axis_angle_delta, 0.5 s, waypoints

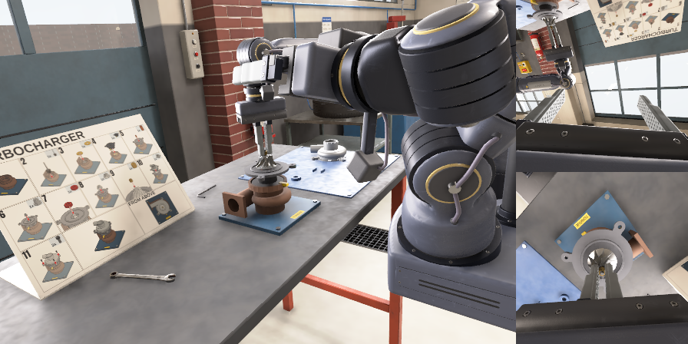R 481 98 162, -1 1 -100, 57 82 0, 9. L 213 386 351, 94 -34 -7, 35 90 27, 110. Base. Camera -55 775 394, 61 -73 -32, -78 -61 -10

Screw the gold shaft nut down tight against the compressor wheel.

right position: 0.0 -0.1 0.0; rotation: 0.00 0.00 -1.00 68.0; gripper: 0.0
left position: 0.0 0.0 0.0
base: 0.0 0.0 0.0
